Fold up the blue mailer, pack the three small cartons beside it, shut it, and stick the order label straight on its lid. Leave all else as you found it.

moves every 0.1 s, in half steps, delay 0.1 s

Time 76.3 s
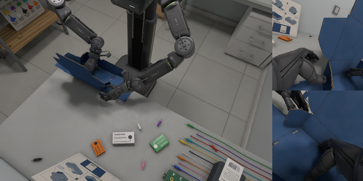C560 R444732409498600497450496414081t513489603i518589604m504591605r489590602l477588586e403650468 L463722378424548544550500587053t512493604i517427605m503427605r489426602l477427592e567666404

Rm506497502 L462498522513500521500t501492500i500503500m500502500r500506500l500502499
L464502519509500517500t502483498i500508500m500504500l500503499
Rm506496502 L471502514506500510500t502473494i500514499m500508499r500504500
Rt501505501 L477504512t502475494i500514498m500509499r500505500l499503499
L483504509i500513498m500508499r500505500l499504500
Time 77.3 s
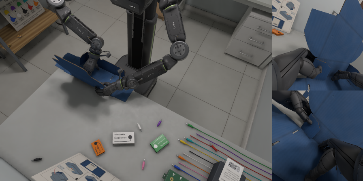C560 R444732409498600497450497414081t512489603i518589604m504591605r489590602l477588586e403650468 L455722384419535547550500587008t513465601i517446604m503443604r489443602l477441592e563674406

Rt502509502m505494503 L492504502t499504502i500500501l500504500
L492504502t500497499i500502500r500502500
Rt502508502m505493503 L491504499t500498499i500501500
L489504498t500497499
Rt501506501m505492503 L489504498t500501501
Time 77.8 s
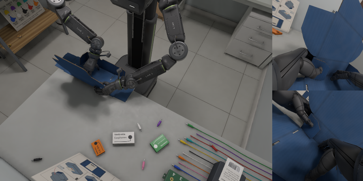C560 R444732410498600497450497413081t513489603i518589604m504592605r489590602l477588586e403650468 L453722384419535547550500587009t513466601i517445604m503445604r489447602l477446592e562674406

Rt501505501 L489502498t500497499i500504499m500501500
Rt501504500m505491503 L490502497t501496499
Rm504491503 L490502497t501493498i500505499m500502500r500502500l500501500
Rm504490503 Lm500502500
L498502499t501496499m500502500l500502500
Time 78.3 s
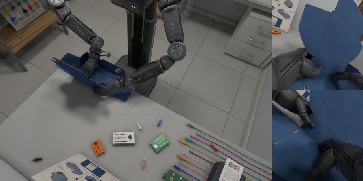C560 R444732409498600497450497413081t513489602i518589604m504592605r489590602l477588586e403650468 L452723384419535547550500587006t513465601i517447604m503446604r489448602l477446592e560675406

L502500501i500505500r500502500
Rm505490503 L504500500t500498499i500502500r500501500
Rm505489503 L506498501t500499500i500501500r500499500l500499500
L509498501t500501500i500500499m500498500l500498500
L511498502t500499500i500502499m500499500r500499500l500499500
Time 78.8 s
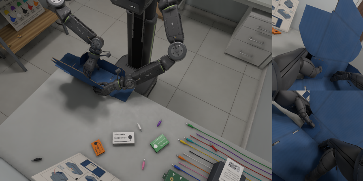C560 R444732409498600497450497413081t513489602i518589604m503591605r489590602l477588586e403650468 L452722384419535547550500587006t513465602i517445605m503448604r489449602l477447592e561675406

Rt501504501m504489503 L514498499t500500499i500501499
L515498497t500499499
Rm504488503 L518498497t500505500i500496500m500494500r500494500l500494500
L518498497t499511501i500495500m500493500
L522498494t499515502i500493500m500492500r500491500l500491500
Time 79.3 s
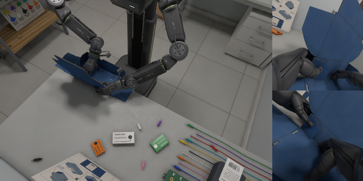C560 R444732409498600497450497413081t513489602i518589604m504591605r489590602l477588586e403650468 L455722384419535547550500587014t513469602i517441605m503443604r489445602l476444592e564674406

L528498491498500496500t499516502i500493500
L533496482496500491500t500517501i501492500m500496501r500493500l500493500
L538494471492500486500t500506501m500500501r500497500l500497500
Rm504488503 L555492465491500483500t500503500i500495500m500497500r500495500l500495500
L583494460492500486500t500499500i500500501m500498500r500497500
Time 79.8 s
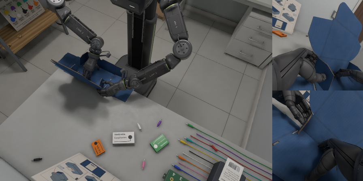C560 R444732409498600497450497413081t513489602i518589604m504591605r489590602l477588586e403650468 L461721381421540546550500587042t512488604i518430605m503436605r489436602l476434592e568668405

L603496469493498492500t500501500i500500501m500496500r500496500l500496500
L611500483493496496500i500503500
Rm503487503 L605506514489494503500i500503500
L594510545485490510500
L583514576479486516500i500501500
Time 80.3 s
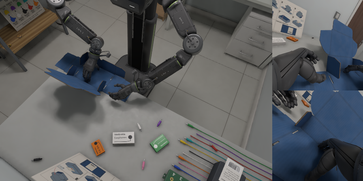C560 R444732409498600497450497413081t513489602i518589604m503590605r489590602l477588586e403650468 L480721378421546541548504588044t512489604i518432605m503433605r489432602l476430592e583664411

Rm504487504 L576516597476482521500
L572518608474478522500
L571520613473476524500e568536606
L569520613473476524500
Rm504486503 L566522614473476524500
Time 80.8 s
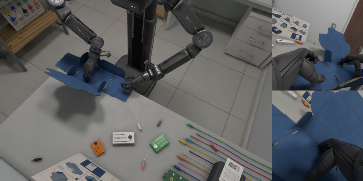C560 R444732409498600497450496413081t513490602i518589604m503591606r489590602l477588586e403650468 L495724397411539523535524591044t512489604i518433605m503432605r489432602l476430592e599672431

L557520618479480520500
L545518623485484514500
Rm504486502 L529514602
L516508565
L505506531
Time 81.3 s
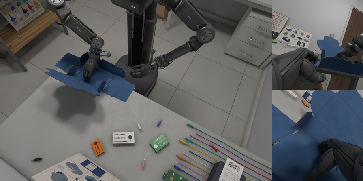C560 R444732409498600497450496413081t513490602i518589604m503591606r489590602l477588586e403650468 L505727419406532508521538590044t512489604i518433605m503432605r489432602l476430592e604674443

Rm504485502
hold
hold
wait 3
L498502496
L497502494
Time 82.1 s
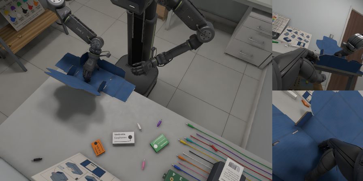C560 R444732409498600497450497413081t513489602i518589604m503590605r489590602l477588586e403650468 L505727422405531508520539590044t512489604i518433605m503432605r489432602l476430592e604674443

Rt500504501m504485503
L498502496
Rm504484503
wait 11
Rm504483503
hold
hold
hold
hold
hold
hold
hold
hold
Rm504483502
hold
hold
hold
hold
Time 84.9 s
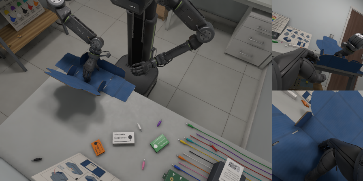C560 R444732409498600497450497413081t513489602i518589604m503590605r489590602l477588586e403650468 L505728421405531508520539590044t512489604i518433605m503432605r489432602l476430592e604675443

hold
hold
Rm504483503
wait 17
Rm504482503 L473504503499500502500
L448508507
L431510509
L431510504
L446504490
L463496472
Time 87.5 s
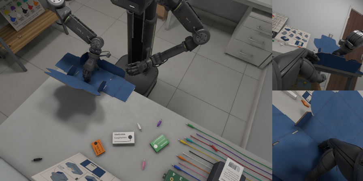C560 R444732409498600497450496413081t513489602i518589604m503590605r489590602l477588586e403650468 L495729422405530508520539590044t512489604i518433605m503432605r489432602l476430592e599683446

L476490458
L480486451
L479486453
L477486457502500501500
L468488463
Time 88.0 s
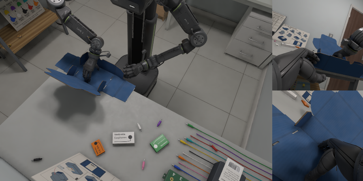C560 R444732409498600497450496413081t513489602i518589604m503590605r489590602l477588586e403650468 L490727415405531508520539590043t512489604i518433605m503433605r489432602l476430592e596685443

Rm504482502 L461488468505498499500
L452486479518494497500e477528512
L446482490533488496500i501500500r500502500l501502500e476540537
L443480502541486496500t500495500i500502500m500502500
L445478512545488498500t501490499i500504499m500503499r500503500l500503500
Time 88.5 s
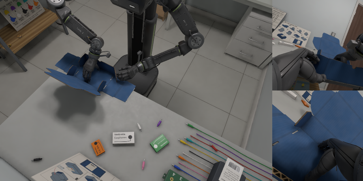C560 R444732409498600497450496413081t513489602i518589604m503589605r489590602l477588586e403650468 L481724410405531507517529594042t512489604i518435605m503433605r489433602l477431592e591691447

L451482518546500496500t501483497i500507499m500505499l500502500
Rm504483502 L459488520542510494500t501486497i500507499m500505499r500503500l500503500
L472494516531516495500t500491499m500504500r500507500l500507500
Rt499505500 L482500511516516496500t500507502i500497501m500501501r500502500l500502500
L489502507508516498500t500506502i500498501m500499501r500505500l500505500
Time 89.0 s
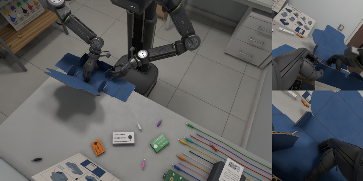C560 R444732409498600497450497413081t513489602i518589604m504589605r489590602l477588586e403650468 L473721413406530517519502598021t512474602i517442604m503439604r489439602l477437592e589691441

L490504506503516499500t501499500i500501500m500499500
Rt499504501m503483503 L492504507500518500500
L491504508500522500500t501496499r500502500
L491504508500522500500t500496499i500504500m500502500r500502500l500502500
L492504507500522500500t500496499i500504500r500502500
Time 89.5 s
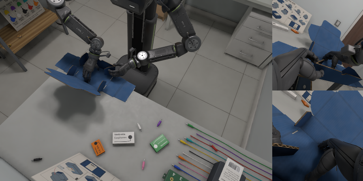C560 R444732409498600497450497413081t513490602i518589604m503589605r489590602l477588586e403650468 L471722415409530529531500595024t513476603i517441604m503438605r489442602l477440592e588690438

L492504507500516500500t500495499i500504500m500503500l500502500
Rm504484503 L493504508t500494499i500504499m500503500r500502500l500502500
L494504506t501493499i500504499m500503500l500502500
Lt501493498i500504499m500503499r500503499l500502500
L498502503t501493498i500504499m500503499r500503499l500502500
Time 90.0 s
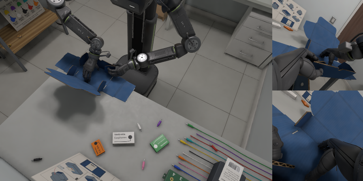C560 R444732409498600497450497413081t513490602i518589604m503590605r489590602l477588586e403650468 L470722417412530537539501592013t513470602i517447604m503442605r489444602l477443592e587690437

L501502503t500495499
L502500501501498498500t500500501i500500501m500500501r500500501l500499500
L504500498501496498500t500503501i500498501m500498501r500499501
L503498495500494500500t500504501i500497501m500497501r500498500l500498500
Rt500503500 L504498493500492500500t500500499i500500499m500501500r500501500l500501500
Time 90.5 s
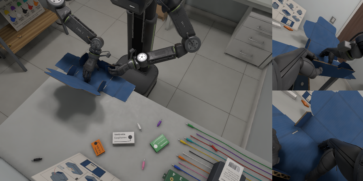C560 R444732409498600497450497413081t513490602i518589604m503590605r489590602l477588586e403650468 L471722417412531536538500593012t513469603i517447605m503443605r489444602l477443592e588689437

L504498493500490500500t500499500m500500499r500501500l500501500
L507498492500486500500t500500499i500499500m500498500r500499500l500499500
Rt500503501 L507498492500484500500t500508500i500492500m500492500r500495499l500491500
Rm503484502 L505498491500482500500t500506501i500494501m500498501l500494500
L506498490497482501500t500512501i500489500m500494500r500492500l500491500
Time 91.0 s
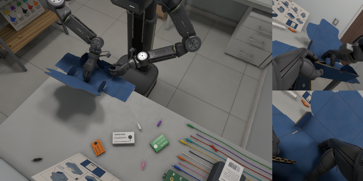C560 R444732409498600497450496413081t513490602i518589604m504589605r489590602l477588586e403650468 L472722415409531528530500595023t512476603i517442604m503439605r489441602l477439592e588689439

R504520505t500504501 L508500491496482502500t500507501m500499500r500496500l500497500e504514530
R503504506 L510500490495482501500t500508501i500490500m500494500r500494500l500494500e502516536
R503484506 L513500489492482502500t500503501i500498501m500498501r500499500l500498500
R503458506m503485502 L522502482481486505500t500504501m500497501r500498500l500497500
R499432509t500498500e482450508 L535504479472488505500m500499500
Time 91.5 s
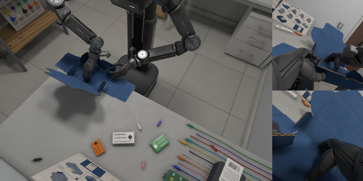C560 R445731409499600498451498413079t513493603i518589604m506580607r489590602l477588586e402648468 L474722413406530516518504598041t512486605i517431605m503434605r489434602l477432592e589692446

R496410514t500497500m500507499e480436511 L550504478474492501500
R499398518501496498500t500503501i500494501m498506498r500494500l500496502e477430517 L557500477t501501500i500499500m500499500r500498500l500499500e522498554
R515396530505484496500m497506498e475428520 L551492472492504498500i500499500m500499500e527478509
R537404544507472495500t500506501i500494501m498500499r500498500l500499501e477432524 L539482465496510495500t500503500i500498500m500498500r500497500l500498500e531464467
R556444567506462497500t500507501i500497501m499500500r500496500l500497502e486456517 L527474460497514494500t500504500i500496500m500496500r500496500l501497500e527456444
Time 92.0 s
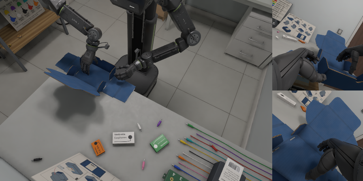C560 R445713412501600500455501411075t513495604i518584605m504581605r489584602l477584588e397635471 L483721407405531510516517597044t513489605i517432606m503432605r489432602l477430592e593692454

R568484583504458500500t500502501e494486506 L521470459495516493500t500503500i500498500m500498500r500498500l500498500e524450431
R552508569502468501500i500498500e498502499 L516468461495518493500t500507500i500493500m500493500r500493500l500495499
R532510544t500499500e498506499 L511466460495518493500t500503500i500497500m500497500r500497500l500497500
L506464462495518493500t500508500i500492500m500492500r500492500l500495499
R504502509 L500464463498518492500t500504500i500496500m500496500r501496500l500496499
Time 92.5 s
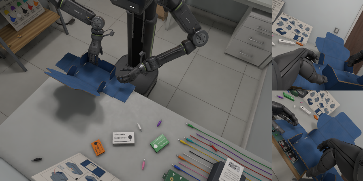C560 R455710424501600502474502403070t513498605i518580605m504581606r489581602l477581589e397633472 L486716399409536520528519594056t512495605i517426606m503426605r489426602l477424591e597680438

L491460467498518492500t500509500i500491500m500491500r501492500l500493497
L482460471498518492500t500504500i500496500m500496500r500496500l500495498
L469462478501516491500t500508499i500492499m500492500r500492500l500493497
L461466484501514491500t500504499i500496500r500495500
L452470491502512492500t500509498i500492498m500490499r500491499l500493496
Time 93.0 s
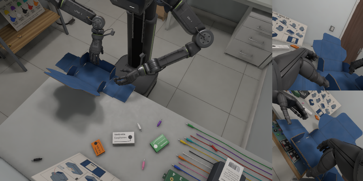C560 R456710424501600503475503403070t513498605i518580605m504581606r489581602l477581589e396633472 L483709393414541530540518590077t512505605i518415605m503416606r489416602l477417588e595670425

L446474497504510493500t500504499i500499500m500497500r500497500l500497498
L443480502506510494500t500507497i500494497m500494498r500493498l499493495
L442484504508508493500t500502499i500498499m500498499r500498500l499497498e457524478
L441488506510508494500t500507496i500492495m500493496r500493496l500495496e455526479
L441492506511508493500t500510494i500487492m500489493r500490494l500492494
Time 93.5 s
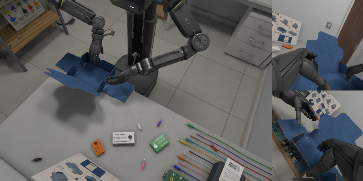C560 R456710424501600503475503403070t513498605i518580605m504581606r489581602l477581589e396633472 L473705393418543538547512588081t512513602i517411604m503408604r490408601l477412586e587674420

L441494506511508493500t501514491i500481488m500487491r500487491l498485487
L441496506511508493500t499514489i500483487m500487490r500487490
L441496506512508491500m500490493r500490493l498491491
L440500505514508492500t499505495r500494495
L442500504515508490500t501502498l499497496
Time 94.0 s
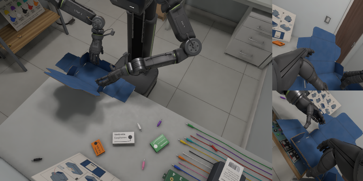C560 R456710424501600503475503403070t513498605i518580605m504581606r489581602l477581589e396633472 L461704393423544546552502585081t512530590i517392591m503391592r489391589l475398574e577679416

L448502502514506492500l499497496
L462502501508504493500
L479500504505502496500
L492498502
hold
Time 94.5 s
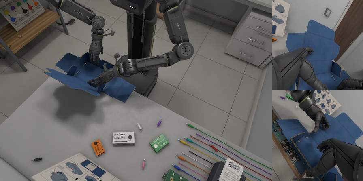C560 R455710424501600503475503403070t513498605i518580605m504581606r489581602l477581589e396633472 L453704394426543552555493583081t513531589i517390590m503389591r489389588l475397572e570681414

Ll499498497
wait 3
L500498504
L501498505
hold
hold
